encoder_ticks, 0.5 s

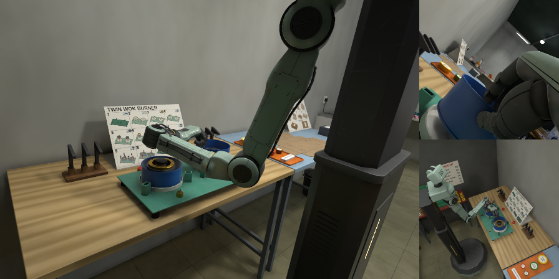R joints -26 7 94 -82 -112 77, 506 -54 146, 0 -66 -75, 14 -74 65, 4, tips 22 49 147, 27 74 150, 5 69 148, -13 49 80. Torso joints 675. Base. Camera -247 589 503, 70 -65 -30, -66 -75 10
1756,2131,3116,1119,772,2924,4,22,49,147,27,74,150,5,69,148,-13,49,80,675,0,0,2048

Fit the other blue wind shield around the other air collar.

1768,2127,3111,1162,779,2942,0,22,59,144,27,67,147,5,63,144,-13,49,80,675,0,0,2048
